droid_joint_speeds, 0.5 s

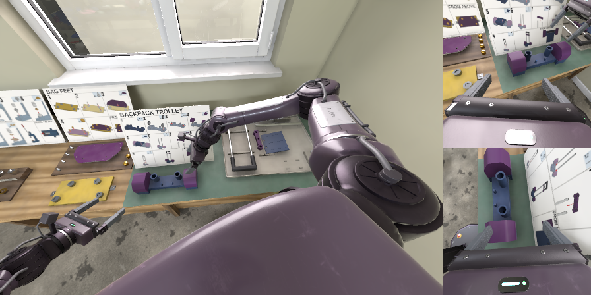R joints 78 48 -104 102 -38 -4 -107, 501 -82 114, 22 48 -85, 91 -42 0, 110. L joints 28 88 -71 115 -2 11 -122, 449 255 142, 55 -61 -56, -74 -67 0, 110. Torso joints 759. Base. Head -30 54. Camera 118 -36 711, 51 -29 -81, -50 -87 0

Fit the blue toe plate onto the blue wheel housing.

[0.05, 0.65, -0.06, 0.11, -0.09, 0.29, -0.45, 0.00, 0.00, 0.00, 0.00, 0.00, 0.00, 0.00, 0.00, 0.00, 0.000, 0.000, 0.000, 0.000, 0.00, 0.00]
